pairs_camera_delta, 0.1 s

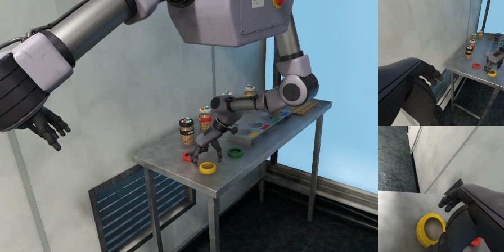R 73 138 1307, 7 92 39, -99 12 -11, 80, tips 15 -1 124, 25 94 126, 5 95 125, -11 40 65, -27 38 59. L -354 32 912, 55 73 42, 16 40 -90, 86, tips 16 3 124, 25 -97 126, 5 -97 126, -15 -97 122, -38 -96 106. Base. Camera 687, -7 -92 -39

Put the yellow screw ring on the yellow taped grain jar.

R: position x=+2 y=+13 z=+6 rotation rx=-0.3 ry=+0.3 rz=+0.5 grip=-3 thumb thumb_x=+0 thumb_y=+4 thumb_z=+0 index index_x=+0 index_y=+0 index_z=+0 middle middle_x=+0 middle_y=-2 middle_z=+0 ring ring_x=+0 ring_y=+0 ring_z=-1 little little_x=+0 little_y=+0 little_z=+0 | L: grip=+1 thumb thumb_x=+0 thumb_y=+0 thumb_z=+0 index index_x=+0 index_y=-1 index_z=+0 middle middle_x=+0 middle_y=+0 middle_z=+0 ring ring_x=+0 ring_y=+0 ring_z=+0 little little_x=+0 little_y=+1 little_z=+0
